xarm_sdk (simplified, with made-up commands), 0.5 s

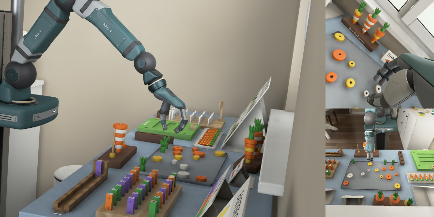R 652 -39 122, -1 0 -100, 100 -9 -1, 29, tips 15 25 124, 24 69 125, 6 69 125. Base. Camera 1016 -1806 515, -22 96 -18, 97 24 10
arm.set_servo_cartesian([652.0, -39.4, 121.7, -179.7, 0.2, 85.1])
arm.set_gripper_position(260)
arm.move_thumb(15.2, 24.5, 124.3)
arm.move_index(23.7, 69.0, 125.2)
arm.move_middle(6.4, 68.7, 125.2)
base.move(0.0, 0.0, 0.0)

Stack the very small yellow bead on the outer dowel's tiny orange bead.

arm.set_servo_cartesian([731.3, 29.9, 81.2, -180.0, 0.1, 91.3])
arm.set_gripper_position(264)
arm.move_thumb(15.4, 24.4, 124.3)
